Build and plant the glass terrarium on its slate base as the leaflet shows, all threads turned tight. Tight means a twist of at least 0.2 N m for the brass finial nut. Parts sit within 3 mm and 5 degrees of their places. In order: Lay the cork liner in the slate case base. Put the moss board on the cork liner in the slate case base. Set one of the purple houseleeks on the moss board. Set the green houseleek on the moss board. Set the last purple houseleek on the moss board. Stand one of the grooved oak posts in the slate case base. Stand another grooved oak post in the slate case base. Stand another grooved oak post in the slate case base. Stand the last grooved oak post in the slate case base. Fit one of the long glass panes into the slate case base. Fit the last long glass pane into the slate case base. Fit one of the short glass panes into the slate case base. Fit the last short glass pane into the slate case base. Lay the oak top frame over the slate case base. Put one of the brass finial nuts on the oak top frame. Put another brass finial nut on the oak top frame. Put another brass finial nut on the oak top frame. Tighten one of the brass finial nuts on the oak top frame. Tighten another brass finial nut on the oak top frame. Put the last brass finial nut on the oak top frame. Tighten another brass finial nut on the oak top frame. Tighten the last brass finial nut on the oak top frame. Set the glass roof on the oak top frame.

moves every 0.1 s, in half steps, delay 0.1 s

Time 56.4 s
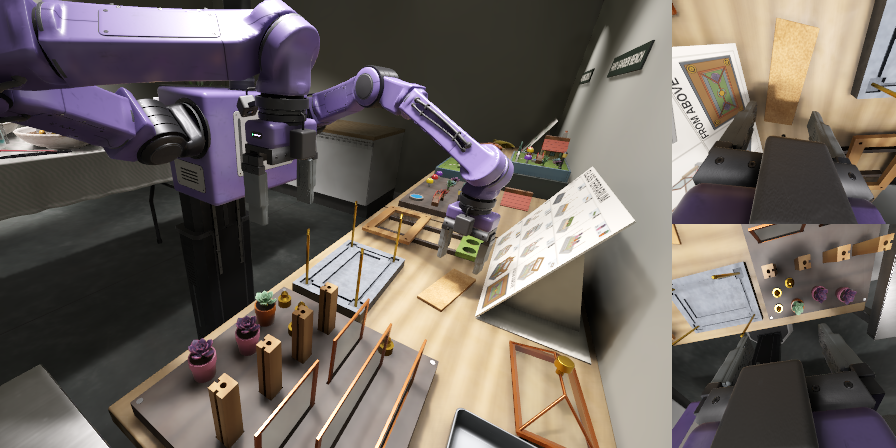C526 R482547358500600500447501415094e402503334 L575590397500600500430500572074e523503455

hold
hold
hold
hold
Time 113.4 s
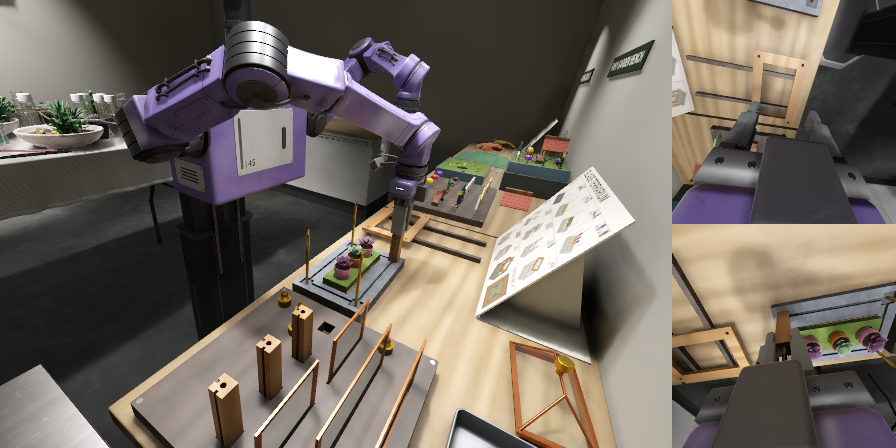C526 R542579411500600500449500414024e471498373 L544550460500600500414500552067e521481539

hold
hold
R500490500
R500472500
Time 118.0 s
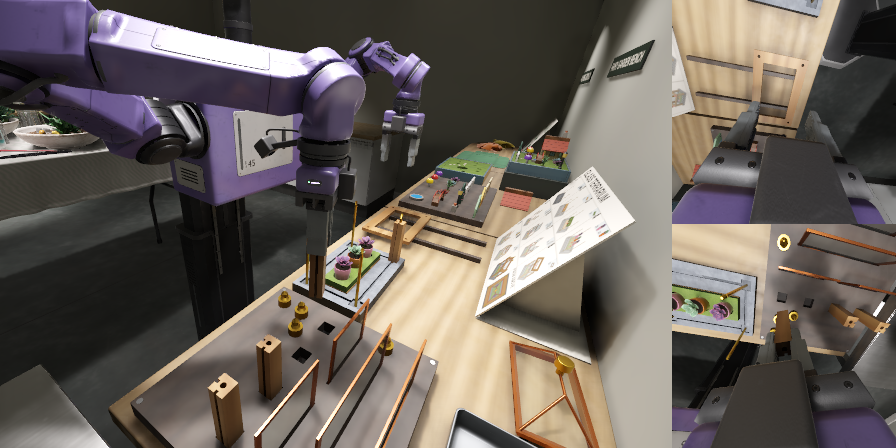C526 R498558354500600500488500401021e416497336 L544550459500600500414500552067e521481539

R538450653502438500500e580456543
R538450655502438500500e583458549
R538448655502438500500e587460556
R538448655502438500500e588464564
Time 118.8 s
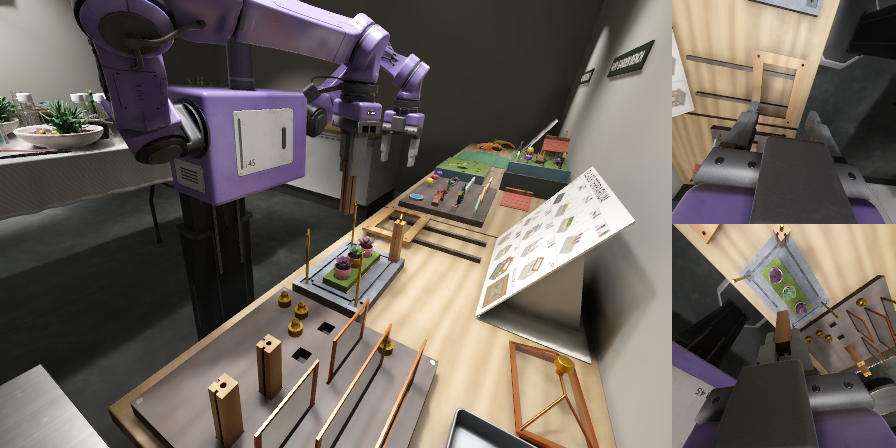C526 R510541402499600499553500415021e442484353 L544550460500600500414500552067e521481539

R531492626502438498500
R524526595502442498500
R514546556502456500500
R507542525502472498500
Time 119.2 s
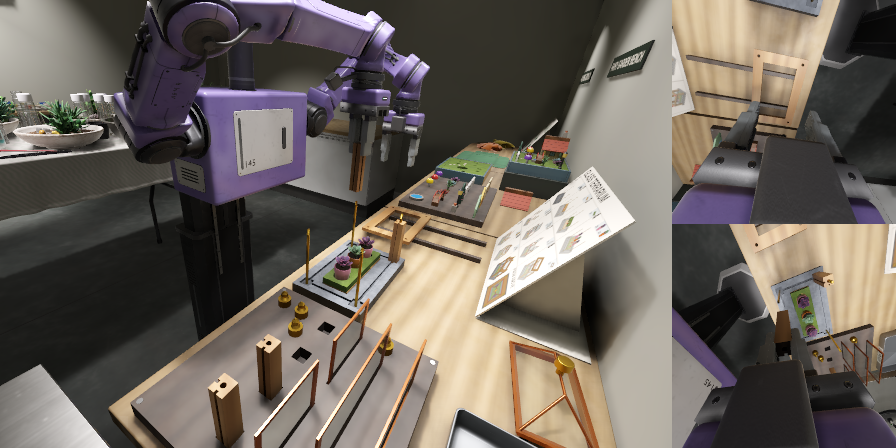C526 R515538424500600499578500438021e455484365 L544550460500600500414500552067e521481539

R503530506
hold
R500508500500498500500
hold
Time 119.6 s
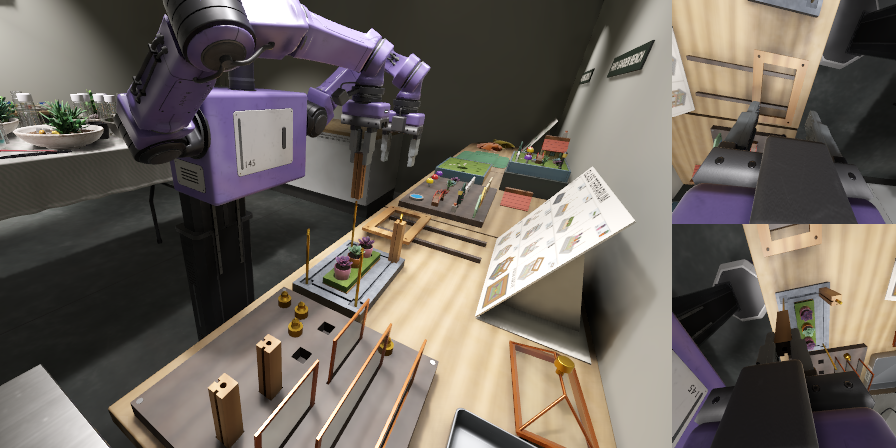C526 R516544427500600500585500448021e459487365 L544550459500600500414500552067e521481539

hold
hold
hold
hold
hold
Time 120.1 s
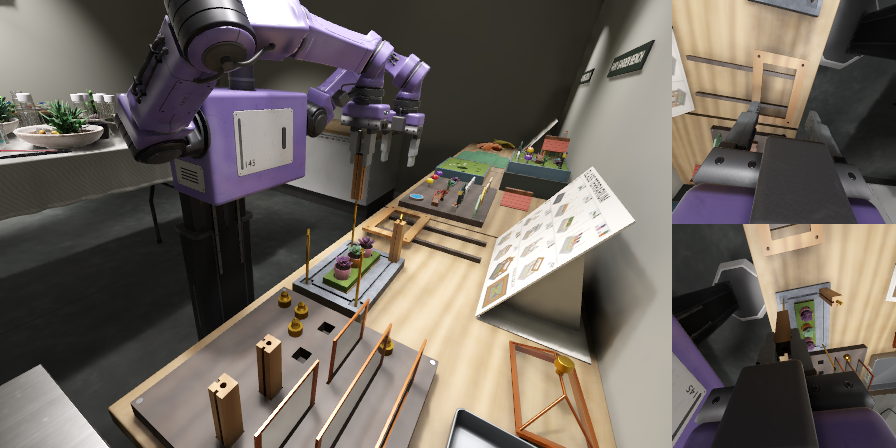C526 R516544427500600500586500448021e459487365 L544550459500600500414500552067e521481539

R500502500
R500506498
R500512498
R500516498
R500518500
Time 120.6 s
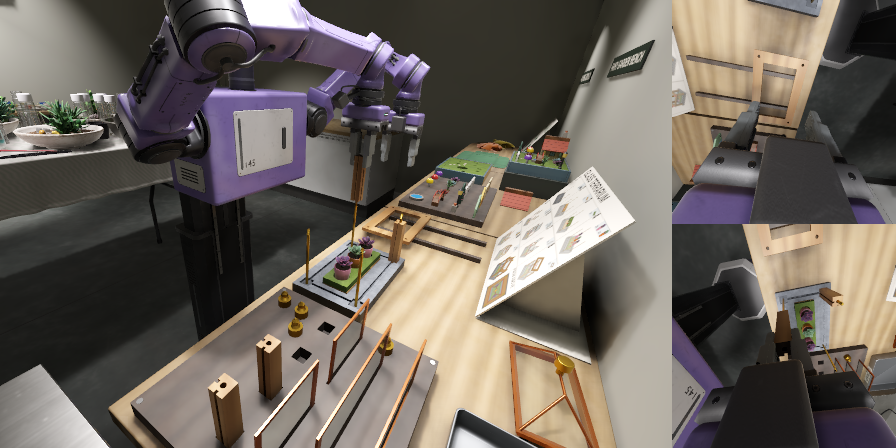C526 R516545427500600500586500448021e459487365 L544550460500600500414500552067e521481539

R500520500
R500520500
R500518500e507512495
R500512500
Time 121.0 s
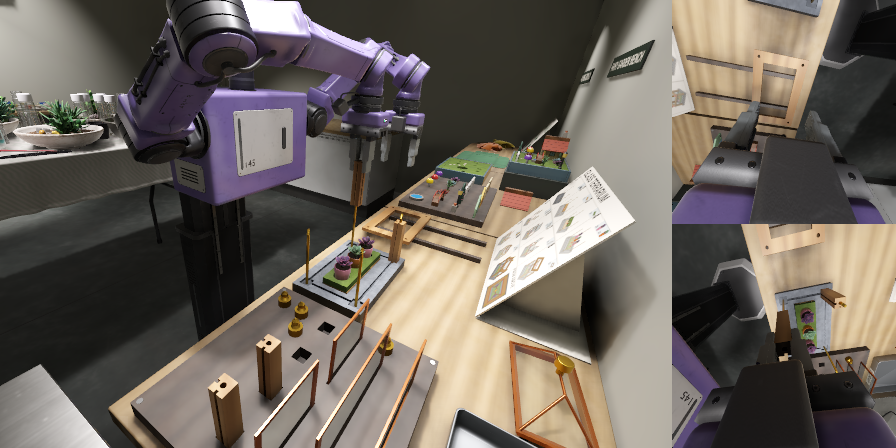C526 R516548427500600500586500448021e460488365 L544550460500600500414500552067e521481539

hold
hold
hold
R498520500
R498542500
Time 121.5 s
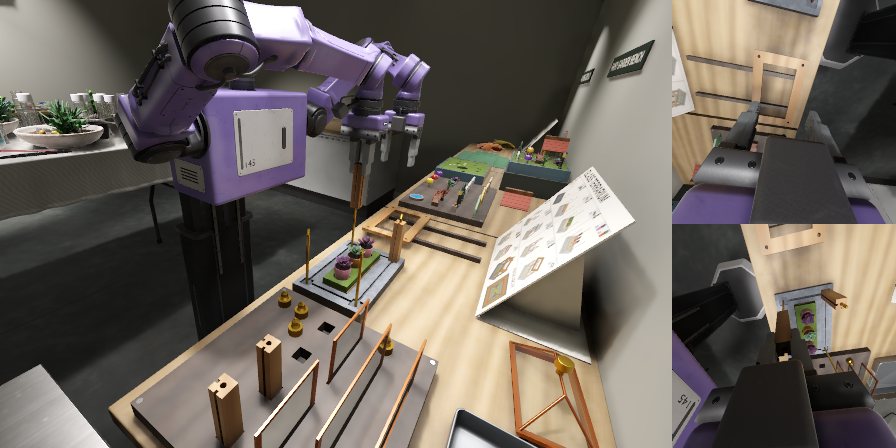C526 R516550427500600500586500448021e460490364 L544550460500600500414500552067e521481539

R500574500e517534490
R500596500e523544488
R500608500e527552489
R500610500e525550491
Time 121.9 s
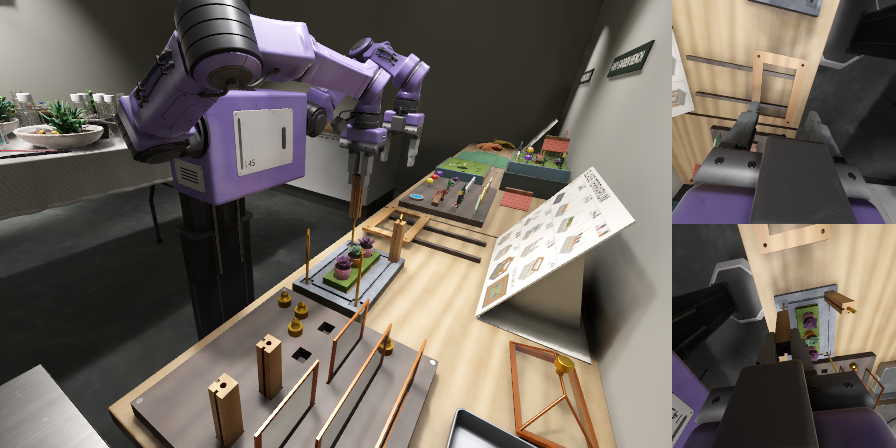C526 R516559427500600500586500448021e462494363 L544550460500600500414500552067e521481539

R500592500e521544494
R498574500e517538496
R500550500
R500534500
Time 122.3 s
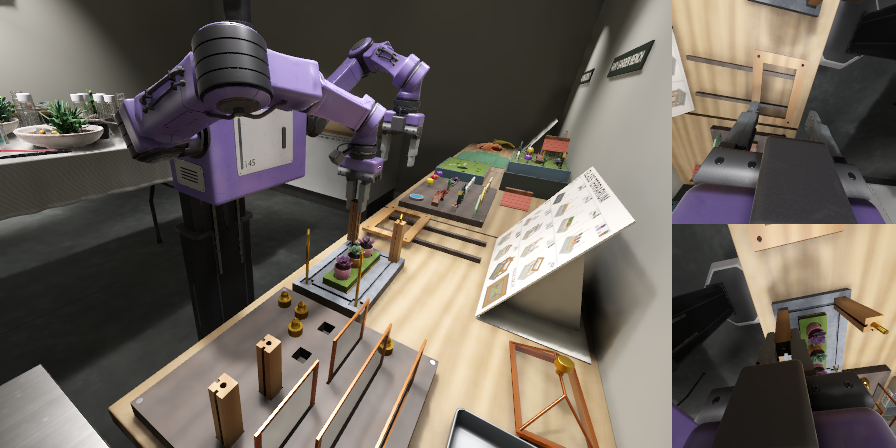C526 R516574427500600500586500448021e466501362 L544550460500600500414500552067e521481539

R500520500
hold
hold
hold
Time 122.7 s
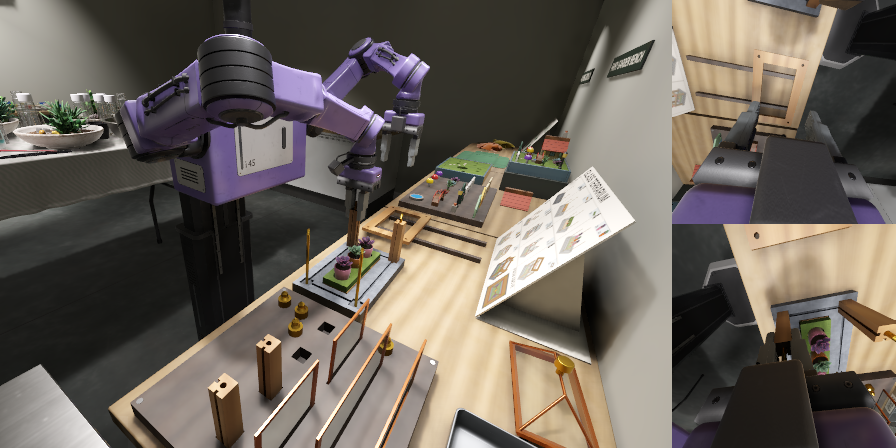C526 R516579427500600500586500448021e467503362 L544550460500600500414500552067e521481539

R500502500500500500513
hold
hold
hold
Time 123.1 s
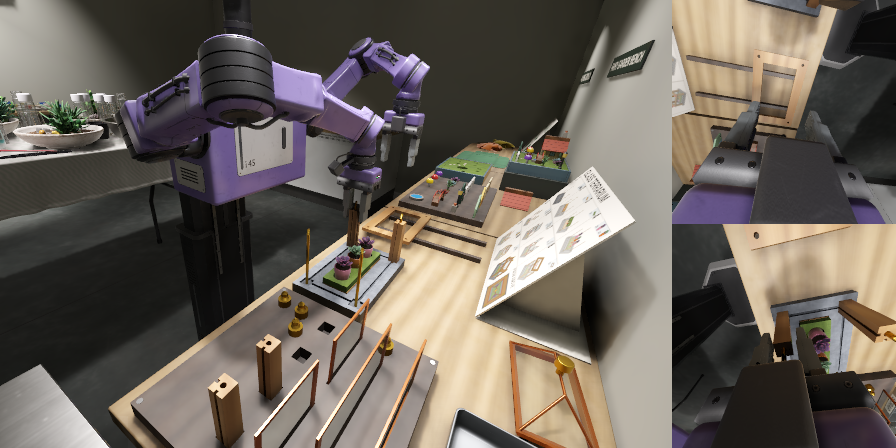C526 R516579427500600500586500448034e467503362 L544550460500600500414500552067e521481539

R498488500
R498468500
R497434492
R494396479e465452490
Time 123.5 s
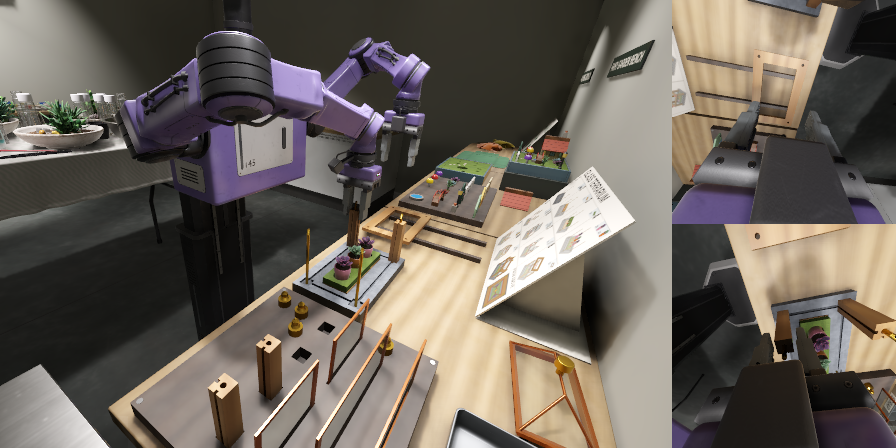C526 R516577427500600500586500448034e467502362 L544550460500600500414500552067e521481539

R485382452500500500504e445450470
R475392415e426462444
R463426377e408484422
R456466350e397508407
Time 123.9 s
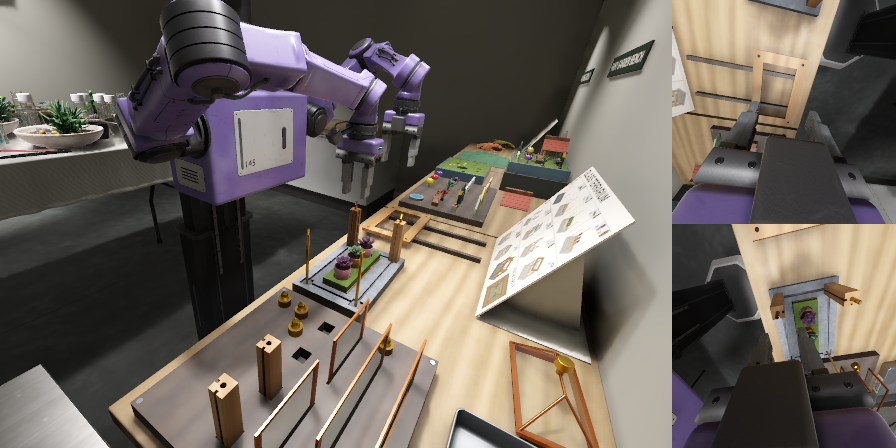C526 R514560419501600500586499448038e459495358 L544550460500600500414500552067e521481539

R451494338e389526406
R449512334e387538411
R447518333e384546421
R447520333e383552431
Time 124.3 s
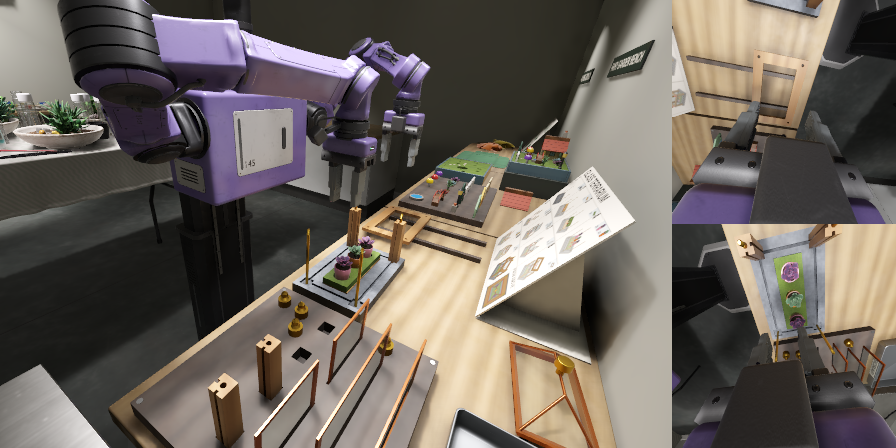C526 R507558394501600501586500448038e443497343 L544550459500600500414500552067e521481539

R447520333e383552443
R448520331e386552456
R448522331e393552466
R448522331e398554475
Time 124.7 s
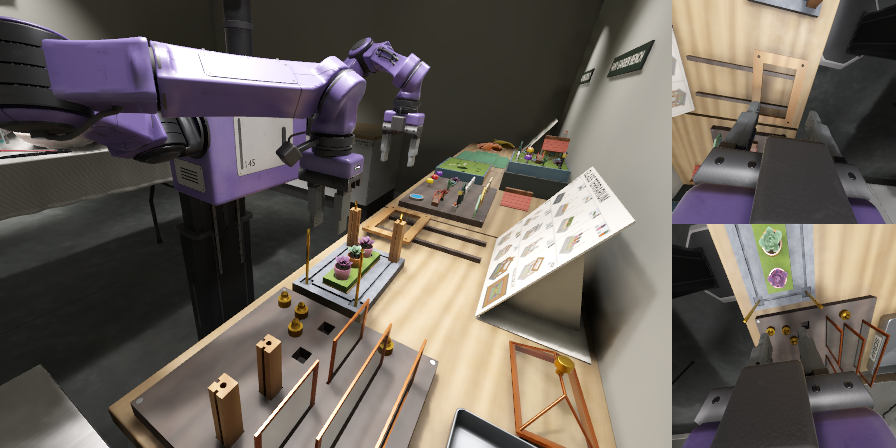C526 R499560368501600501586500448038e424506333 L544550459500600500414500552067e521481539

R448522331
R448522331
R449530336
R451544340
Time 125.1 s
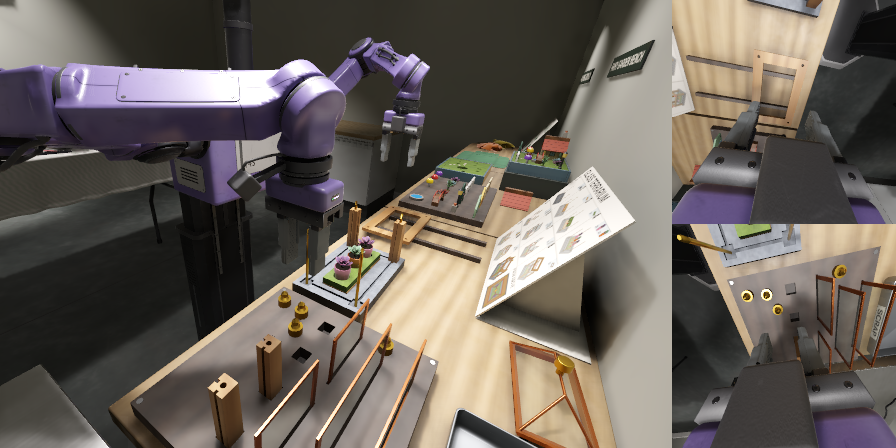C526 R491563342501600501586500448038e409513330 L544550460500600500414500552067e521481539

R458564369
R472588408
R483592450
R492578479
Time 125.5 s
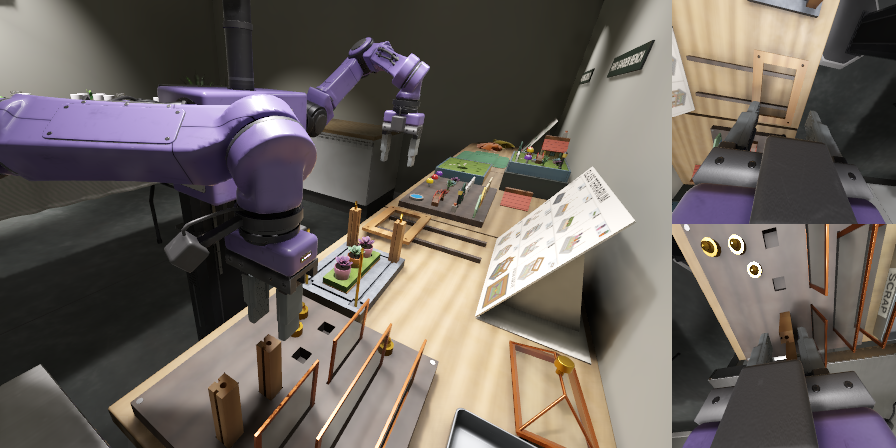C526 R485573322500600501586500448038e401519330 L544550459500600500414500552067e521481539

R497552492
R498530498
hold
R500506500
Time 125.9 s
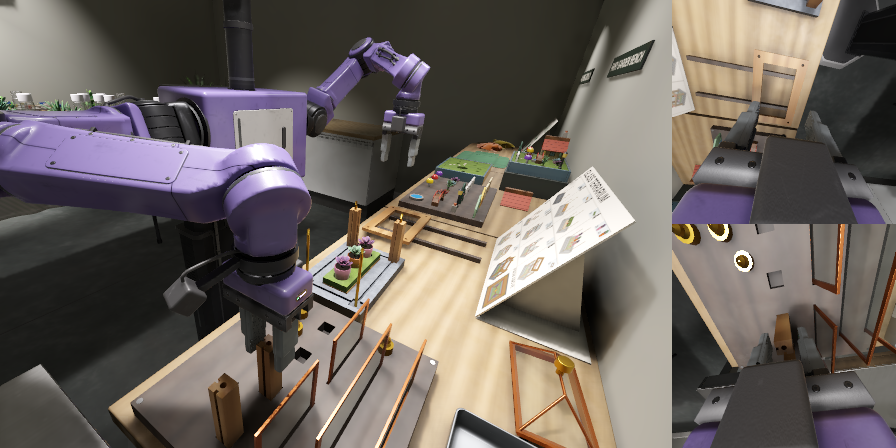C526 R484582321500600500586500448038e401522330 L544550460500600500414500552067e521481539

hold
hold
hold
R500500500500500500462
hold
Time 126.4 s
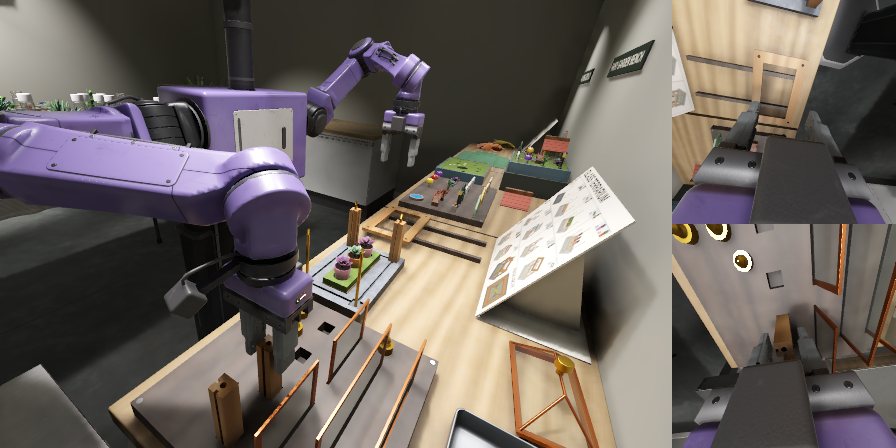C526 R484582321500600500586500448038e401522330 L544550460500600500414500552067e521481539

hold
hold
R500494500
R500470500e500500500
R500436502500506500500
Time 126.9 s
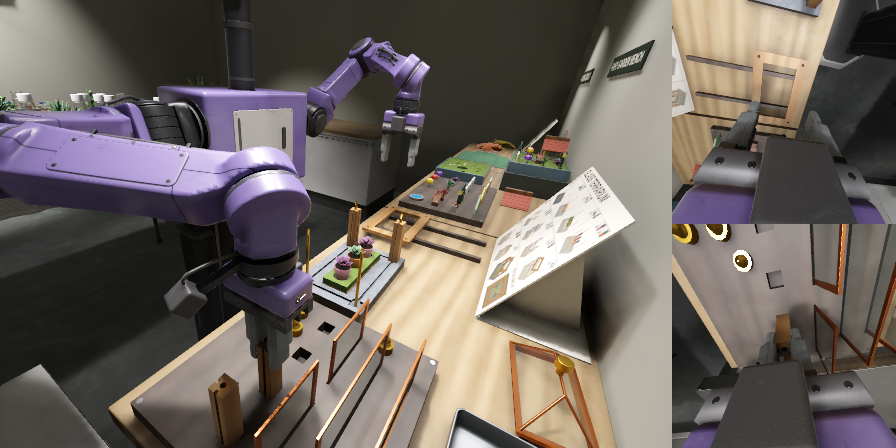C526 R484582321500600500586500448021e401522330 L544550459500600500414500552067e521481539

R505404509500528500500
R512382519500556500500
R528370543500580500500
R545368567500594500500
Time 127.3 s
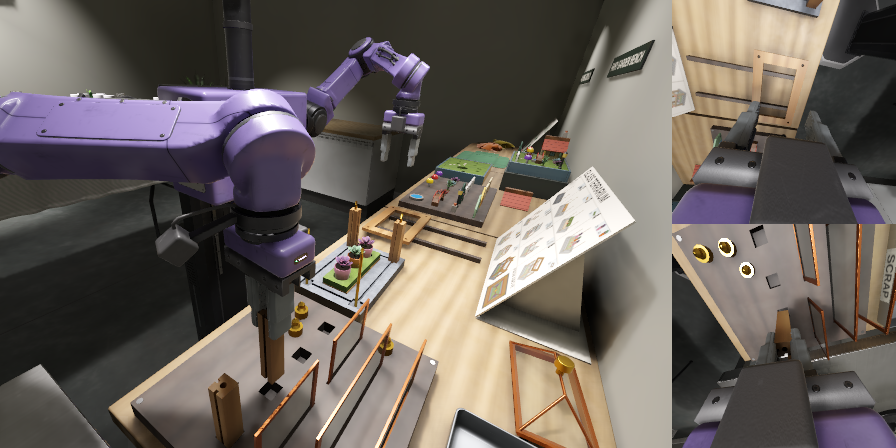C526 R485567322500600500576500435021e401519330 L544550459500600500414500552067e521481539

R564380595500596500500e567420515
R576400617502596502500e582416523
R585416630502592500500e591412532
R588426634502590500500e594408544
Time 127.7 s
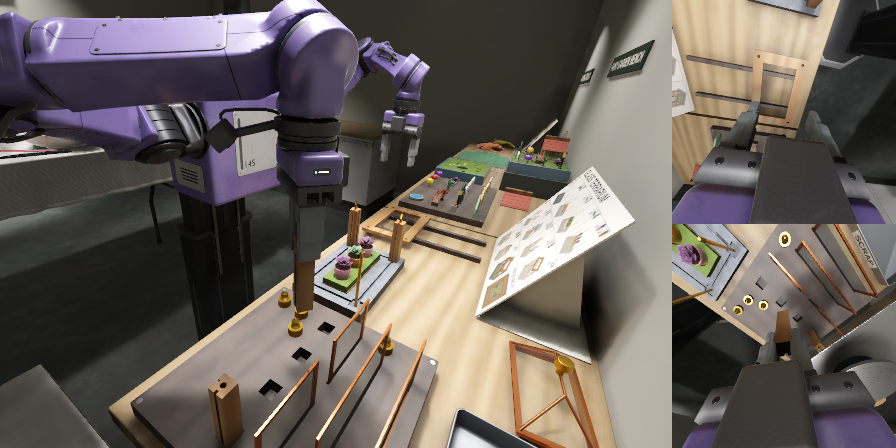C526 R495549337500600500533500406021e410507332 L544550459500600500414500552067e521481539

R588430636500588500500e597406557
R588438634500590500500e595410569
R578470621500592498500e583428567
R564508599500590498500e566450555
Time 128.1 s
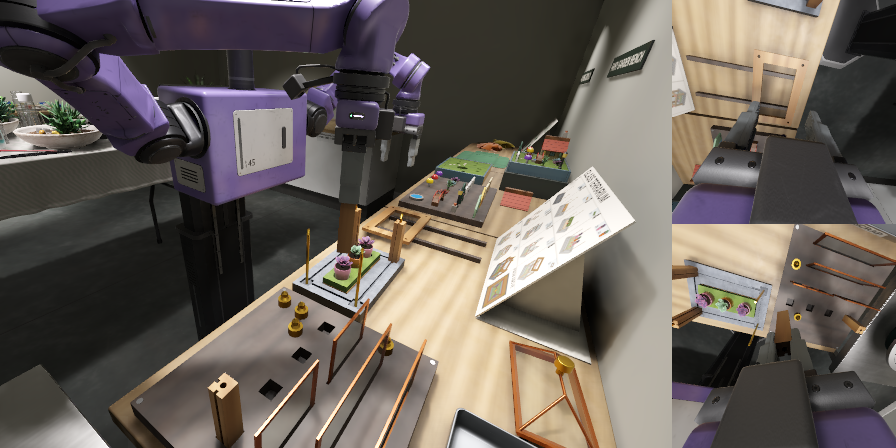C526 R509538358499600500486499401021e425492340 L544550459500600500414500552067e521481539

R542534563500572498500
R523540531502548498500
R509532509
R502522500
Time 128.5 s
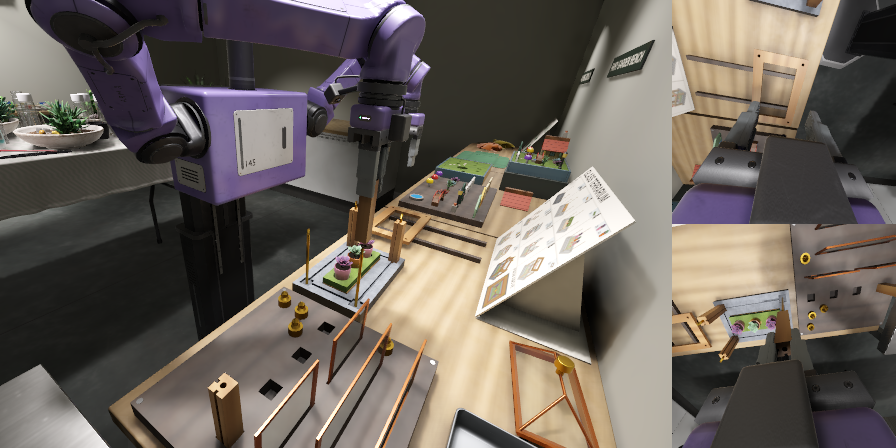C526 R516542368500600500450500413021e434486347 L544550460500600500414500552067e521481539

R500512500
hold
hold
hold
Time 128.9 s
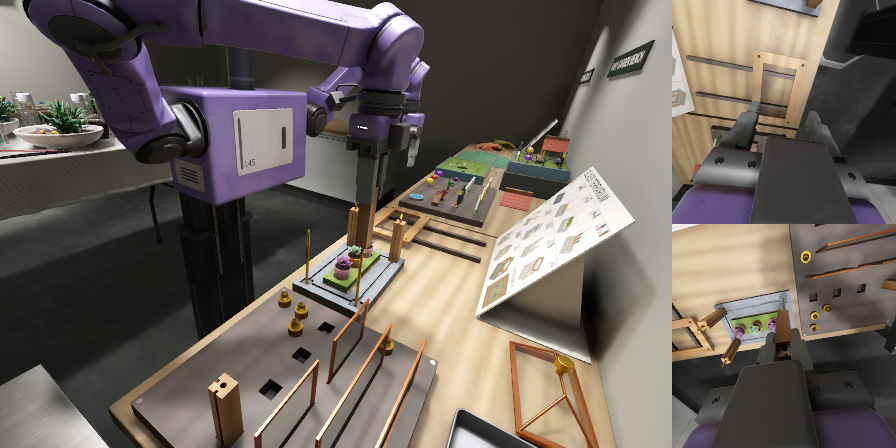C526 R516544368500600500448500414021e435486347 L544550460500600500414500552067e521481539

hold
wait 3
R500502500
R500504500
R500510500
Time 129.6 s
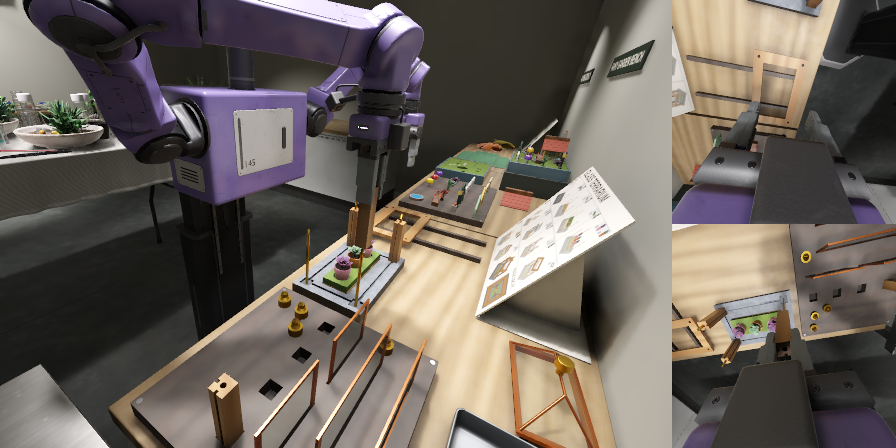C526 R516544368500600500448500414021e435486347 L544550460500600500414500552067e521481539

R500514500
R500518500
R500520500
R500520500
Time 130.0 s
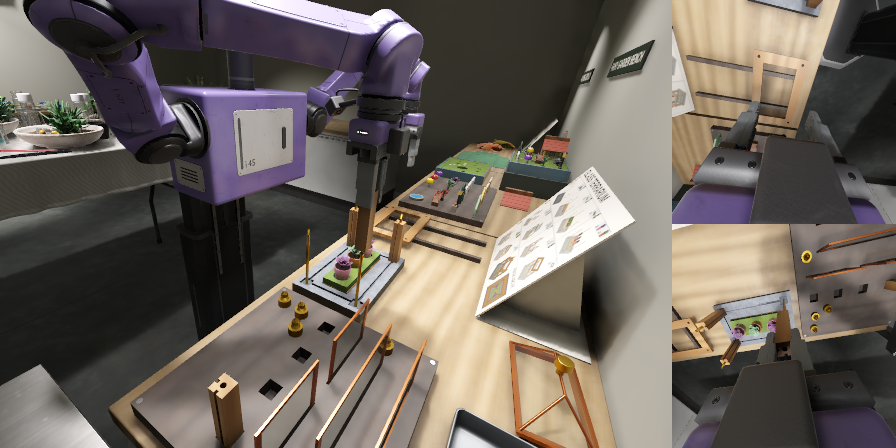C526 R516546368500600500448500414021e435487346 L544550460500600500414500552067e521481539

R500518500
hold
R498508500
hold
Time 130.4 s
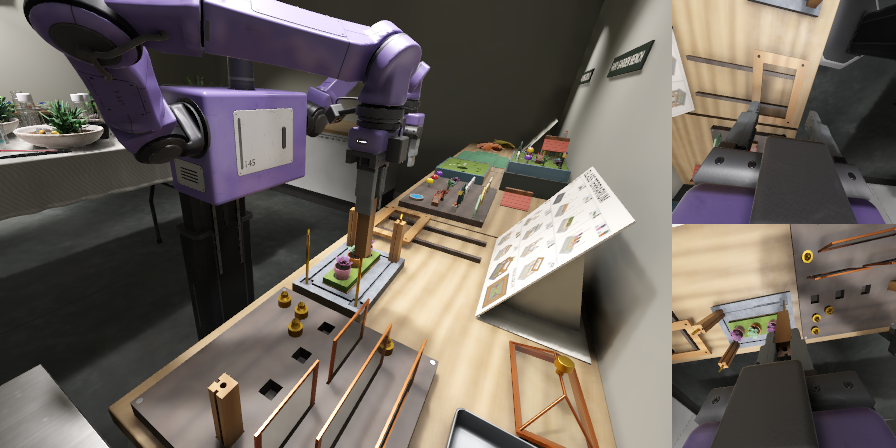C526 R516549368500600500448500414021e435488346 L544550459500600500414500552067e521481539

hold
R500500500
hold
R500510500
R500528500e505516492
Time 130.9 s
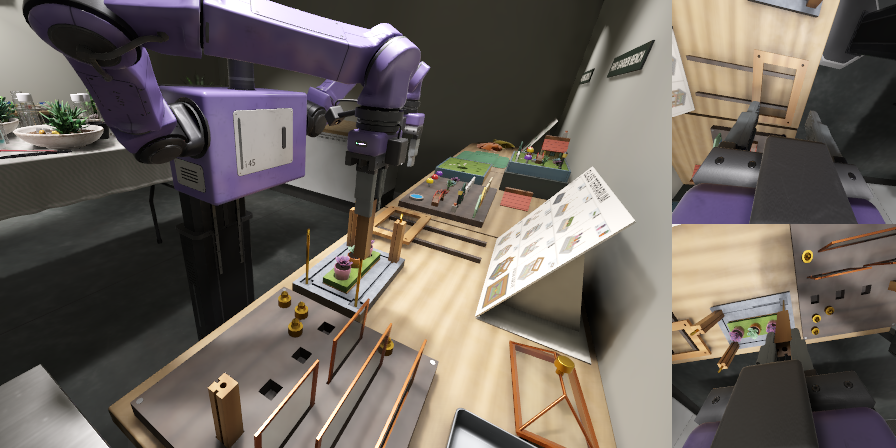C526 R516550368500600500448500414021e435488346 L544550460500600500414500552067e521481539

R500556500e507526487
R500584500e512536481
R500602500e516538482
R500612500e518542482
